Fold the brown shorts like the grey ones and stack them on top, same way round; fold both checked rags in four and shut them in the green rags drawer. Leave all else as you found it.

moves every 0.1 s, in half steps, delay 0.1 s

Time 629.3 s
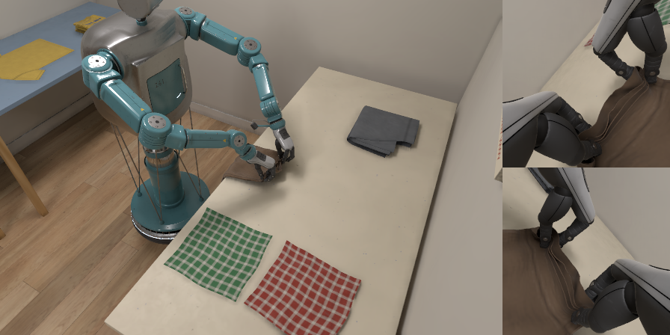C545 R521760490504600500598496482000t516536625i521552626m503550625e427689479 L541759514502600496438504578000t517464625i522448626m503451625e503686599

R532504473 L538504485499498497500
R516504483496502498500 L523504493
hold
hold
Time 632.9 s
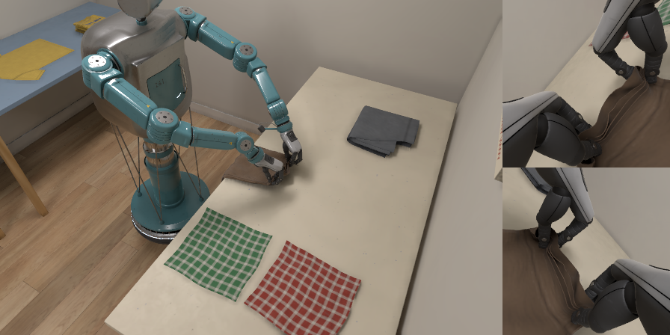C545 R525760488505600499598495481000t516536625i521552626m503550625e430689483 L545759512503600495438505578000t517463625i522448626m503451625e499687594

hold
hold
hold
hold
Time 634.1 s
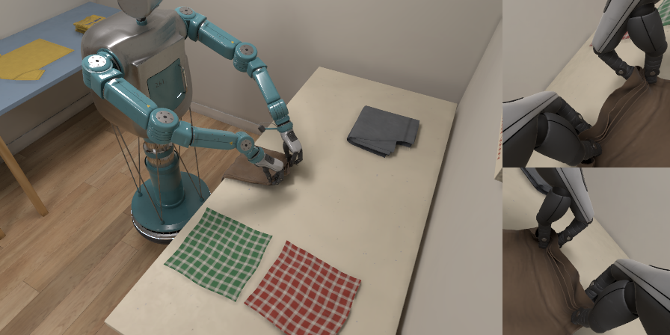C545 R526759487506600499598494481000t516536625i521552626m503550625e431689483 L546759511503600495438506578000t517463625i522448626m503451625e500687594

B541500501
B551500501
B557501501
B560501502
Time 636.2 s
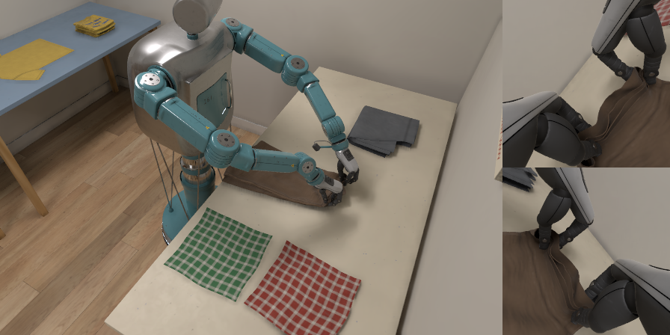C545 R575759460506600500598494482000t516536625i521552626m503550625e480689455 L594759484503600495437505578000t517464625i522448626m503451625e548687566

R504510495 L503512499
R508514493500502500500 L505516498
R510516492 L506516496
R512518492500502500500 L506516496501500498500
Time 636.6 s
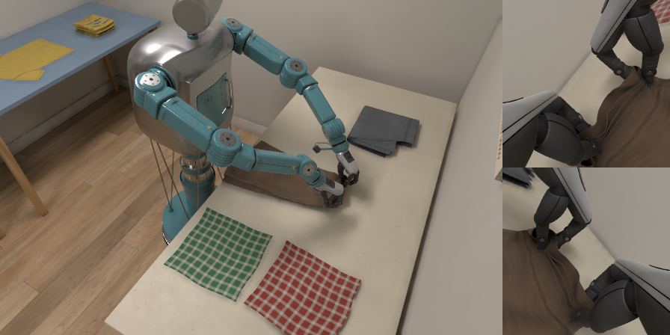C545 R576762459506600500598495481000t516536625i521552626m503550625e481690457 L595762483503600495437505578000t516464625i522448626m503451625e547689564

R510516493497502501500 L506514496
R507512494 L504514500
R504508495 L503508499
hold
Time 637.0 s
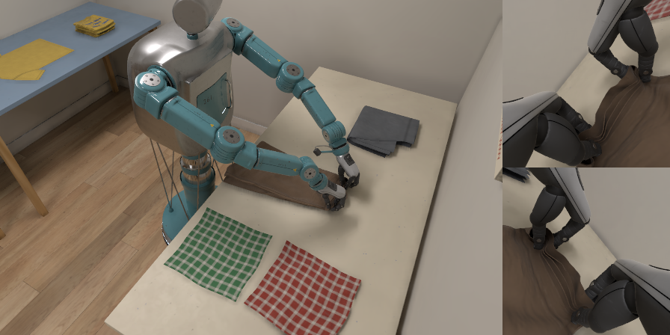C545 R578764458505600499598495481000t516536625i521552626m503550625e484692462 L596764483503600496437505578000t516463625i522448626m503451625e543691560

hold
L502502501
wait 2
R501504498499500497500t503530486i498481491m501493496 L503502499t502471487i497521490m501506496
R503502497t501511495i500502500m501507500 L503502497499500497500t500490495i499503498m501492500
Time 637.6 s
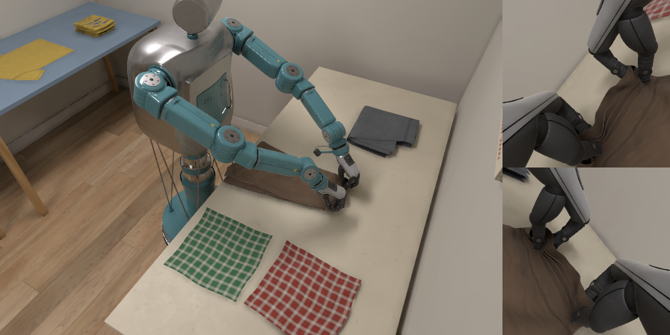C545 R578764458506600499598494481000t516536625i521552626m503550625e484692463 L596765483503600496437505578000t517463625i522448626m503450625e542692559

R506502496498502495500t499487499i500519500m501518500 L504500495495500496500t499513500i500481501m500477501
R509500495499502493500t499478500i500522500m501522500 L508498497495500496500t498522500i499475499m501473501
R509500495499502493500t499475500i499521498m501518499 L506498496495500497500t499524500i499475498m501479500
R507498494499502493500t500485500i500513499m500513500 L505498494494498495500t499514499i499487498m501490499
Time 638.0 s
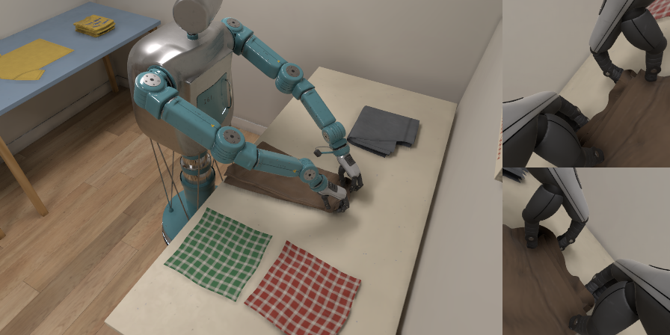C545 R580764456510600498597490479037t515520625i521573626m504571625e484693463 L598764482506600493437510577041t515481625i521426626m504424626e542692560

R508498497497500492500t500495500i500505499 L507500494494498495500t500504500i500496500m500498500
R508498497497500492500t500501500 L507498494494500495500
R508498497499502493500 L506498496494500495500
R507498494499502493500t500501500 L506498496494498495500t500499500i500501500
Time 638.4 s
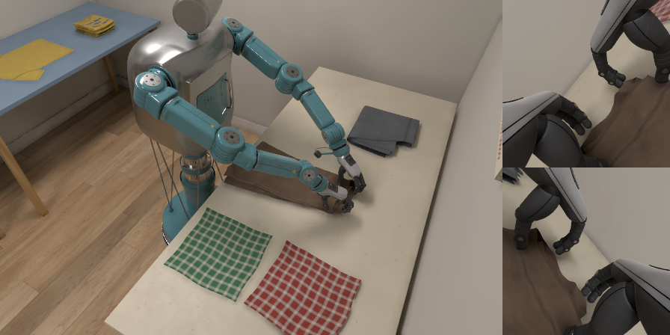C545 R582764456515599497597485479048t515515624i521578625m504578625e484693463 L599764481510599489437515577048t515485625i521421626m504422626e542692560

R509498495499502493500 L507500494495498496500
R507500494499500493500 L505500494495498496500
R507500494499500493500 L507498494494498495500
R507500494497502492500 L508498497494500495500
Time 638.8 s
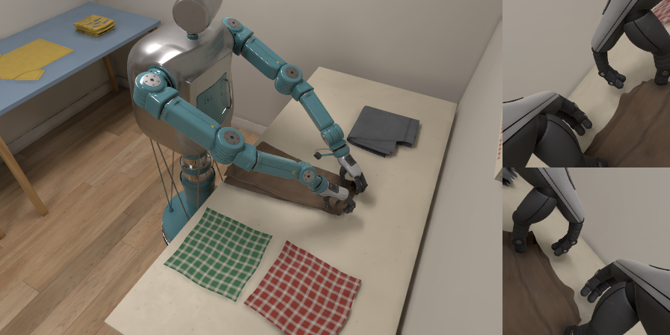C545 R583764455520598496596480478048t515515624i521578625m504578625e484694464 L600764479513598485437520575047t515484625i521422626m504422626e542693560

R507500499499502493500 L505500498495500497500
R505500498t500501500 L505500498496500498500
R503498497499500497500
L501500498
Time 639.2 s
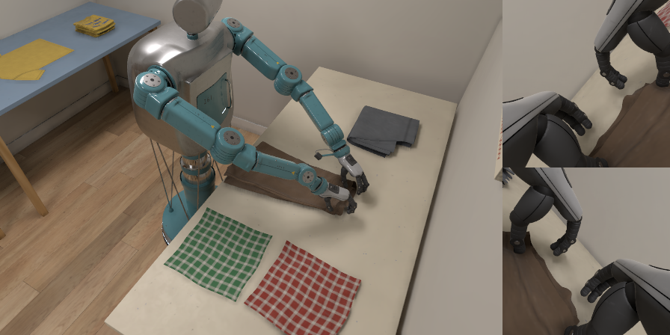C545 R585764454523597495594476478048t515515624i521578625m504578625e484695465 L602763479515597482437524574047t515484625i521422626m504422626e541694560

hold
hold
Rt500501500
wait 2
R498500499t500501500
hold
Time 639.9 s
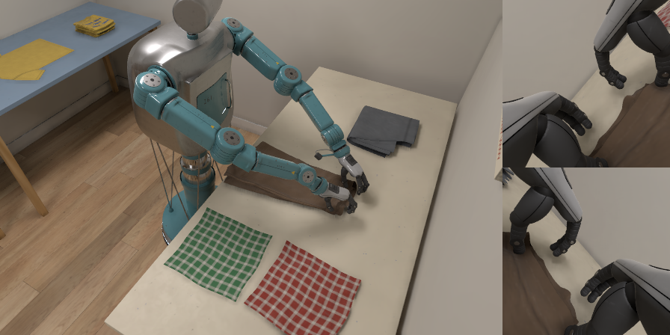C545 R585763454524597494594475478047t515516624i521578625m504578625e483695464 L602763479515597482437524574047t515484625i521422626m504422626e541694559

hold
hold
R499484502t500494500i500506500m500506500 L499484502t500505500i500495500m500494500
R495466502501500503500t500488500i500510500m500510500 L497466505502498501500t500510500i500490500m500489500
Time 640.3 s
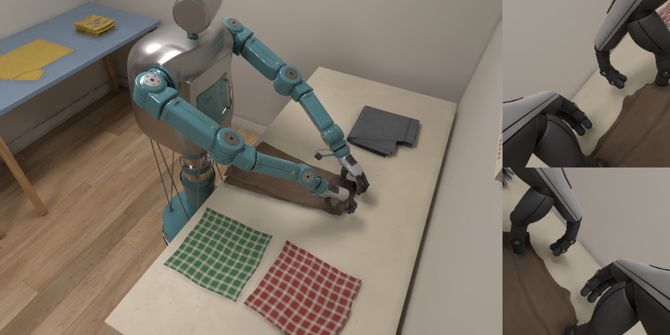C545 R584762454524597494594476478049t515515624i521579625m504579625e483694463 L602762479515597482437524574049t515485625i521421626m504421626e542693561

R481452502t500489500 L490452517504498502500
R466448506502502505500t500494500e467468434 L478448528503498503500e552456568
R455448508503504508500i500502500e462466434 L471448539504496506500
R447452511505506509500e461470442 L466454546506494507500
